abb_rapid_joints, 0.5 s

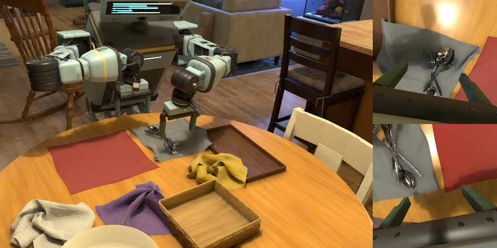R joints 132 36 -88 137 97 -90 101, 345 -116 89, 4 0 -100, 0 -100 0, 110. L joints 127 4 -89 71 102 -95 67, 529 -24 77, -17 0 -99, -1 -100 0, 109. Torso joints 290. Base. Camera 1532 -611 717, -75 47 -47, 51 86 5
T_ROB_R: MoveAbsJ [131.8,35.8,-88.0,136.9,96.6,-90.4,101.5], vmax, fine, tool0;
T_ROB_R: g_MoveTo 110.0;
T_ROB_L: MoveAbsJ [127.3,4.3,-89.4,71.1,101.6,-95.3,67.0], vmax, fine, tool0;
T_ROB_L: g_MoveTo 109.5;
Set_torso [289.9];
Set_base [0.0,0.0,0.0];

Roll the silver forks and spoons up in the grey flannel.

T_ROB_R: MoveAbsJ [131.9,23.8,-92.0,129.5,86.7,-88.8,106.0], vmax, fine, tool0;
T_ROB_R: g_MoveTo 98.0;
T_ROB_L: MoveAbsJ [126.0,3.1,-90.1,68.8,100.5,-94.4,65.5], vmax, fine, tool0;
Set_base [0.0,0.2,0.0];
